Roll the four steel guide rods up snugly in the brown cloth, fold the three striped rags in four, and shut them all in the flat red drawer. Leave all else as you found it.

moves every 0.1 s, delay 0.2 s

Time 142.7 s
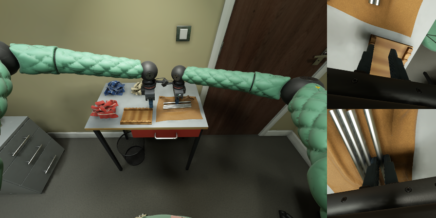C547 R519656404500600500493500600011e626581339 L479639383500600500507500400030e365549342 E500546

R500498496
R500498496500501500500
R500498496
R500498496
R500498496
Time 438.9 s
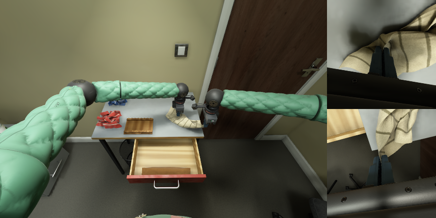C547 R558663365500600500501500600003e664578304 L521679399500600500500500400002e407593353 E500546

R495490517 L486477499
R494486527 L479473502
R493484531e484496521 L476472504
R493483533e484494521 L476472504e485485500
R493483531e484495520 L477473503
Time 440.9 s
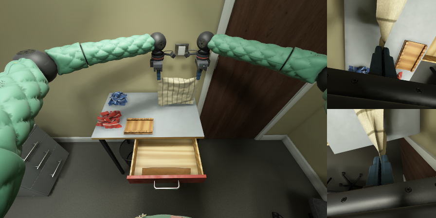C547 R550618424500600500501500600003e639560332 L489619424500600500500500400002e384560351 E500546

L499498499
hold
hold
hold
R498498499
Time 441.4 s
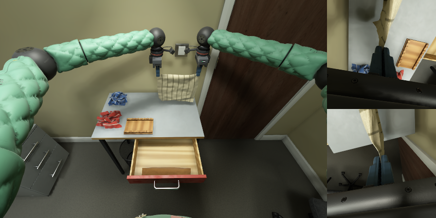C547 R550617425500600500501500600003e638559333 L489617425500600501500501400002e384560351 E500546

hold
hold
hold
hold
hold
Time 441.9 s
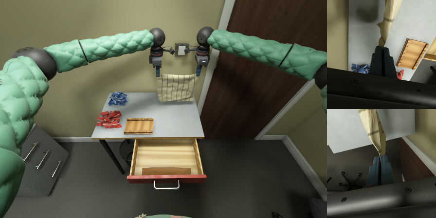C547 R550616425500600500501500600003e638559333 L489617425500600500500500400002e384560351 E500546

hold
hold
hold
R499508495 L499506495
R499517490e497510501 L498513491e504508502
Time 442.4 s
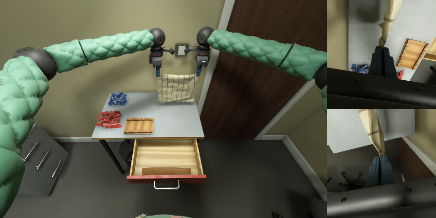C547 R550616425500600500501500600003e638559333 L489617425500600500500500400002e384560351 E500546

R500523482500499500500e502510498 L498520483499500500500
R500522477e504513496 L499521477
R500521474e505514495 L499522474
R499518475 L499518475
R499518475 L499518475
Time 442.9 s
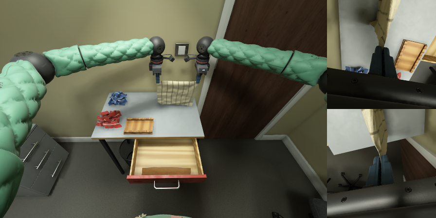C547 R550628416500600500500500600003e643563329 L488628416500600500500500400002e380564349 E500546

R499519475 L499518475
R499520475 L499520475500500500500
R499521474 L499521474
R500521473 L499522473e498514497
R500521472 L499522472e498513497
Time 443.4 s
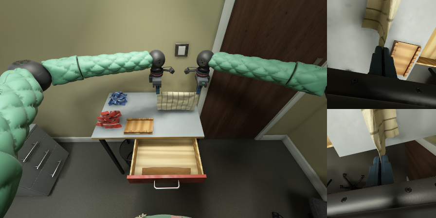C547 R550639403500600500500500600003e648569324 L488638403500600500500500400002e376570346 E500546

R499520474 L499519474e498512497
R499520475 L499520475
R499519476 L499520476
R499519476 L499519476
R499519476e502509496 L499519476
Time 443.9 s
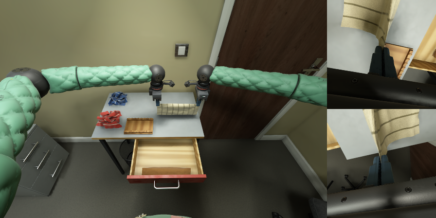C547 R550651390500600500500500600003e653574319 L488651390500600500500500400002e372576344 E500546

R499518478e501508497 L499519477
R499516487 L499516487
R499513498 L499513498
R499509508502500500500 L499510508501500500500
R499506513503500500500 L499506513503500500500
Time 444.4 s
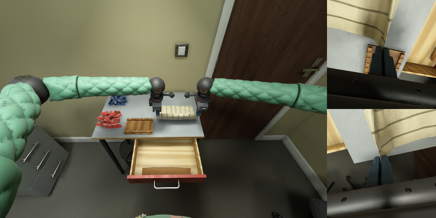C547 R550661383500600500500500600003e655578317 L488661383500600500500500400002e371582342 E500546

R499504515504500499500 L499504515504500500500
R499504515505500500500 L499504515504500500500
R499505517507500500500 L499505517507500500500
R500505520509500500500 L500505520510500500500e507500504
R499506522511500500500 L499506523511500500500
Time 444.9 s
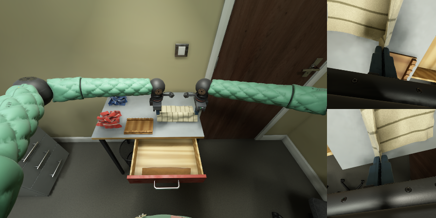C547 R550665391500600507500493600003e653580318 L488664391500600507499507400002e373583343 E500546

R499506523511500500500e492504507 L499506523511500500500
R499506522512500500500 L499507521511500500500
R499505520512500500500 L499506520512500500500
R499506518512500500500 L499506519513500500500
R499505517512500500500 L499505517512500499500
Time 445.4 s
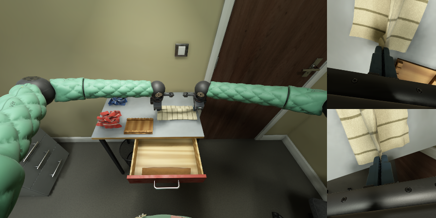C547 R550668403500596527500473596003e651582319 L488668403500596527499527404002e374583343 E500546

R500503510 L499503510507500499500
R499500503503500500500
hold
hold
hold
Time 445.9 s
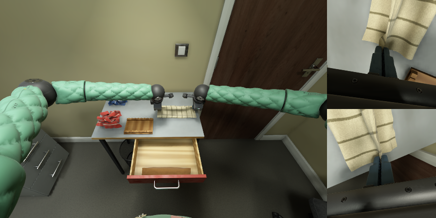C547 R550670408499593537500463593003e651584318 L488670408500593537500537407002e374585343 E500546

hold
R499501506502500499500 L499503507503500500500
R499505512504501499500 L498507516505500500500
R498507515505501499500 L497509519505500500500
R497507515505500500500 L497509520505499500500
R498510513 L498511516e512506504
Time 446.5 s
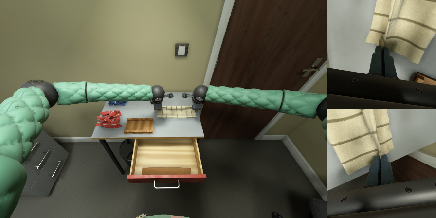C547 R550673412501591541500459591003e649586320 L488673414500591542500542409002e376587343 E500546

R500513510 L499512512501500500500
R499509503496500500500 L499507504495500500500
R499504496490500500500 L499504497490500500500
R499501493487500500500 L499500495488500500500
R499502493487500499500 L500500494487500500500
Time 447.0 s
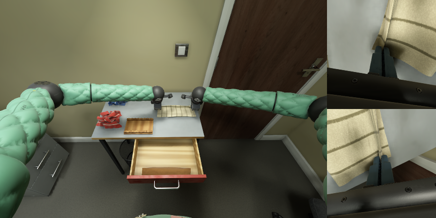C547 R549678416500593537500463593003e645588322 L487679419500593537500537407002e379589344 E500546

R499502494487500499500e486498513 L499500495488500500500
R500502494487500500500e486498513 L499500495488500500500
R499502493487500500500 L499500495488500500500
R500502493488500499500 L500499495488500500500
R500503493488500499500 L499499495488500500500
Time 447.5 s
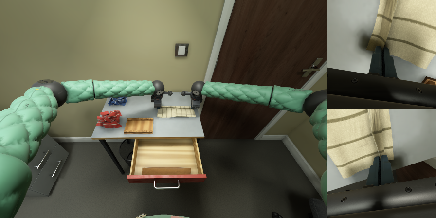C547 R549678414500599516500484599003e642585326 L488679416500599515500515401002e383588346 E500546

R500503493488500500500 L499499495489500500500
R499503494492500500500 L499500496493500500500
L499499498
hold
hold
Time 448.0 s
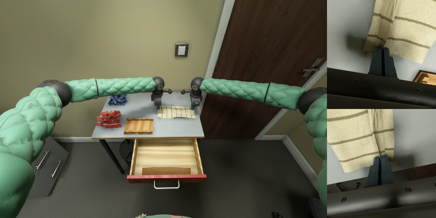C547 R549678412500600501500499600003e639585329 L488680415500600500500500400002e386589347 E500546

hold
R500502498
R500501498 L499500499
R500500498
R500500498499500499510 L499500499500500500510
R500500499499500499507 L499499501500500500507
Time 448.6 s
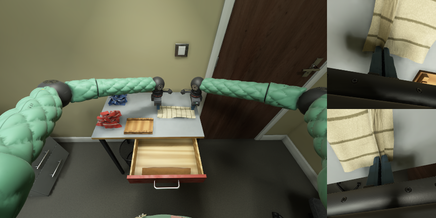C547 R549678412500600501500499600003e639585329 L488680415500600500500500400002e386590347 E500546

R499500501500500500513 L499499502500500500512
R499500502 L500499502
R499499502500500500513 L500498502500500500509
R499499502 L499498502
R499499502500500499507 L499498502500500500506
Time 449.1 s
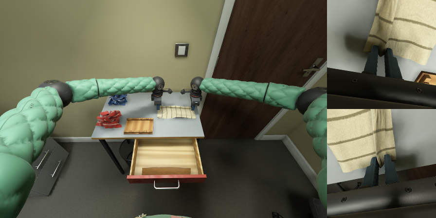C547 R549679413500600500500500600022e638586329 L488680416499600500500500400021e387590347 E500546

R499499503 L499499502
R500499503500500500507 L499499502501500500507
R500500502 L499500502
R499500502 L500500502
hold
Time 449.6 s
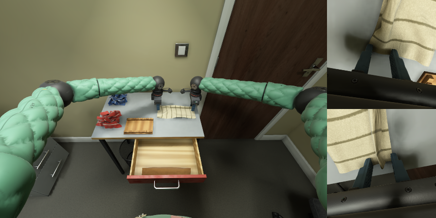C547 R550679414500600500500500600036e637586330 L488680417499600501500501400034e387590347 E500546

R499499500 L499500500
hold
hold
hold
R499490498 L498491498500500499500
R499482498 L498482498
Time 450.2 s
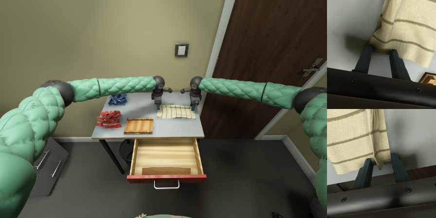C547 R549680415500600500500500600036e636586330 L488680418499600500500500400034e388590348 E500546

R499477497501501500500 L499476498
R499479496 L500478497
R500486498500500500500 L499485498
L499494499499500500500
L499499499
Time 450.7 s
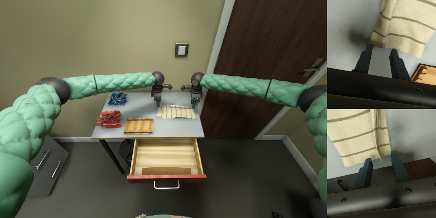C547 R549671414500600501501499600036e639583329 L488671418500600501500501400034e385586348 E500546

R499499499
hold
hold
hold
R499498498
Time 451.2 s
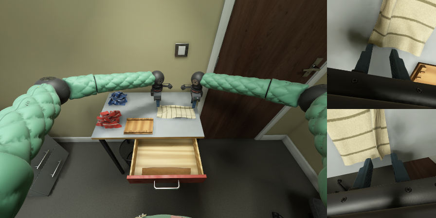C547 R549671414500600500501500600036e639583329 L488671417500600499500499400034e385586347 E500546

hold
hold
hold
R498503497500500500488
R496508496500500500486
R496510496
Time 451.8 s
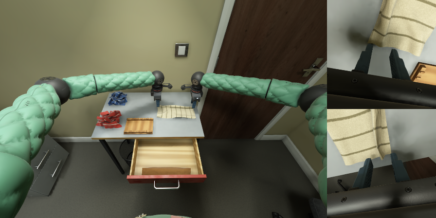C547 R549672414500600500501500600036e639583329 L488671417500600499500499400034e385586347 E500546

R497508498
R499504498
hold
hold
R499499499500500500493
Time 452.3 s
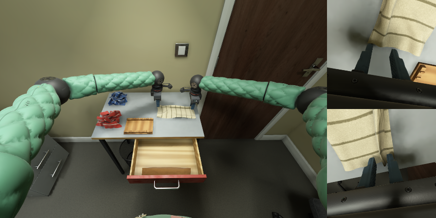C547 R548676413500600500501500600022e638585329 L488671417500600499500499400034e385586347 E500546

hold
hold
hold
R499498499500500500494
hold
R499498499500500500492
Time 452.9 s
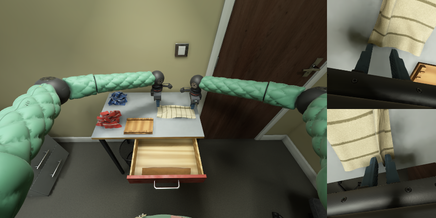C547 R548676413500600500501500600008e638586329 L488671417500600500500500400034e385586347 E500546

hold
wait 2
R500498499
hold
R500498500
hold
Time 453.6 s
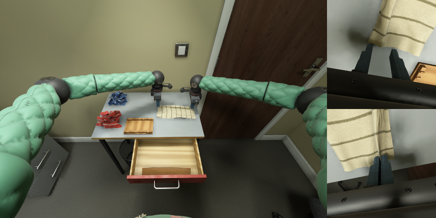C547 R548676413500600500501500600002e638586329 L488671417500600500500500400034e385586347 E500546

hold
hold
hold
R499495497506500500500e500499500
R499492495512499500500e508495495
R500490493514499500500e510497493
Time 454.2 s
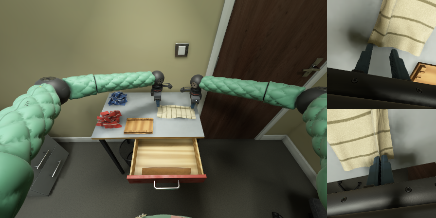C547 R548675413500600503501497600002e639585328 L488672417500600499500499400034e385586347 E500546

R499491493514500500500e509502492
R499494495515500500500
R499497496516500500500
R499499495516500500500
R499498495516500500500
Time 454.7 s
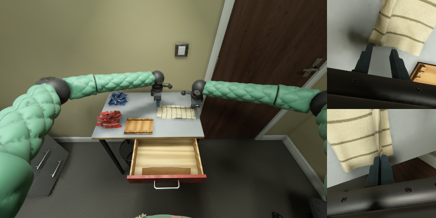C547 R549673411500595530500470595002e647584322 L487672417500600500500500400034e385586348 E500546

R500497495516500500500
R499498495516500500500
R499502498516500500500
R499505502516500500500
R499507503515500500500e497517496
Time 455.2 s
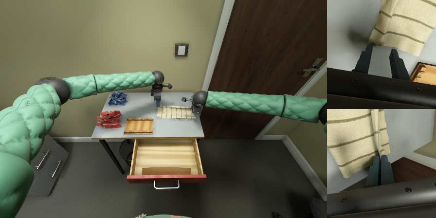C547 R549673409500583556500444583002e652589316 L487672418500600500500500400034e385586348 E500546

R499506503514500500500e497515497
R499505502511500500500
R499504500507500500500
R499503500505500500500
R499503499504500500500
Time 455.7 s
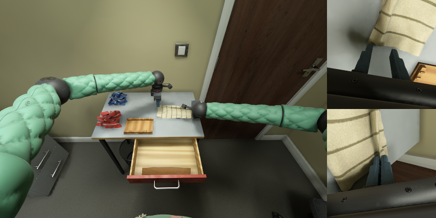C547 R548677411500569572500428569002e652596312 L487672418500600499500500400034e385586348 E500546

hold
hold
hold
R500499500499500499510
R500498499
R500497499
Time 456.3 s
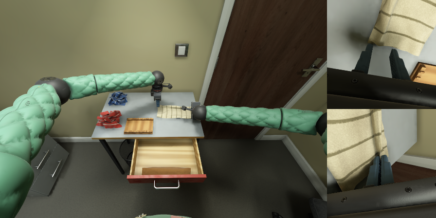C547 R548677411500566575500425566002e652597312 L487672418500600500500500400034e385586348 E500546

R500494497499500500504
R499488490494500500500
R499482484489500500505
R498483486487500500500
R498487490486500500504
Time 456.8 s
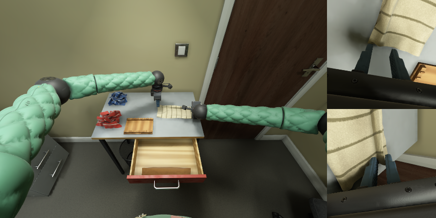C547 R548674408500571570500430571021e654593312 L487671418500600499500499400034e385586348 E500546

R498489493486500500500
R498489494487500499505
R498488493486500499500e493485513
R498489493487500500500e493486512
R498492496492500500500
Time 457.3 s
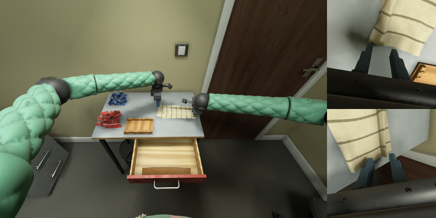C547 R548668404500586551500449586030e653585316 L487672418500600499500499400034e385586348 E500546

hold
hold
hold
hold
hold
R499499499
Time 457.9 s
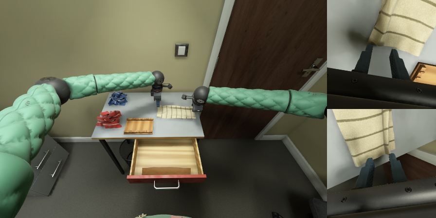C547 R548666403500591542500458591030e652582317 L487672418500600500500500400034e385586348 E500546

hold
R499499499
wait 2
R487499502496500506490
R475499505492499511480
R470498507490498514500
R471498507490499514474
R471497507490499514500
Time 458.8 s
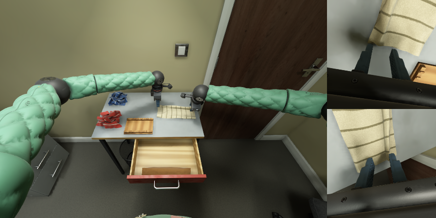C547 R541667404490593535503465594016e649584319 L487672418500600500500500400034e385586348 E500546

R470498506490498514500
R470501509491497515500e479514514
R468504512491496514500
R469506513492496514500
R468506513492496514500
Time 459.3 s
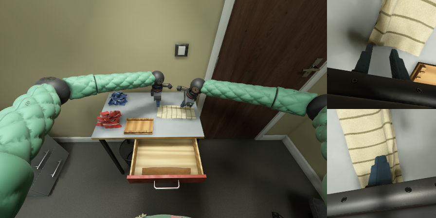C547 R525667410464592517506484599000e642590325 L487672417500600500500500400034e385586348 E500546

R469506513492496514500
R469506513493496514500
R477507509496498510500
R484509504499499507500e480518506
R488510502500500505500
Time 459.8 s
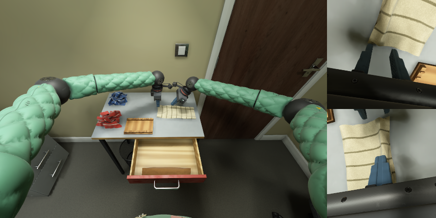C547 R509671417442581501501500600000e630602329 L488672417500600500500500400034e386586347 E500546

R489510502500500504500
R497508501500500503500
R507507499
R513504497
R515501497
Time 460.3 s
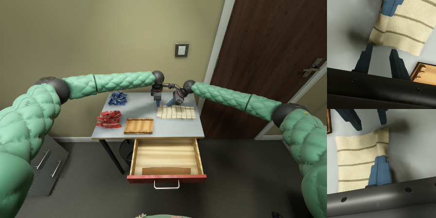C547 R506677419435576500500501600000e627607328 L488671417500600500500500400034e386586347 E500546

R516498497
R516498497
R516499497
R516499497e503499498
R515498497
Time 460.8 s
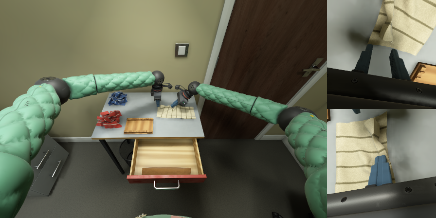C547 R514678418435576500500500600000e633607324 L488671417500600500500500400034e385586348 E500546

R515498497
R516499496
R515498496
R514498497
R514499497
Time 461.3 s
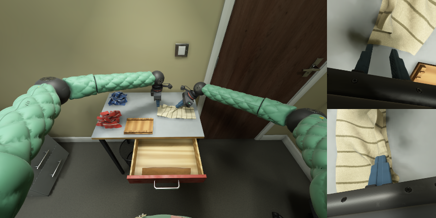C547 R523678416435576500500500600000e638606321 L488672417500600499500499400034e385586347 E500546

R514499497
R513498497
R514498498
R514498497
R514499497e501499499
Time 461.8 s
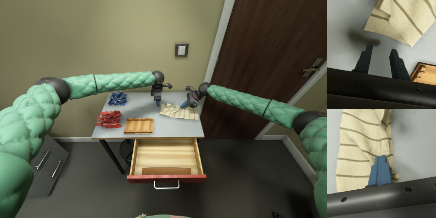C547 R530678415435576500500500600000e642605317 L487672417500600500500500400034e385586348 E500546

R513499497
R514498498
R513498498
R513498498
R513499498
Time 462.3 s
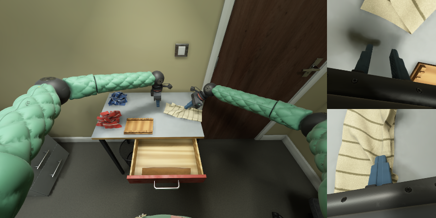C547 R538678414435576500500500600000e646604314 L487672417500600500500500400034e385586348 E500546

R514499499
R513498499
R513498498
R512498498
R507498499
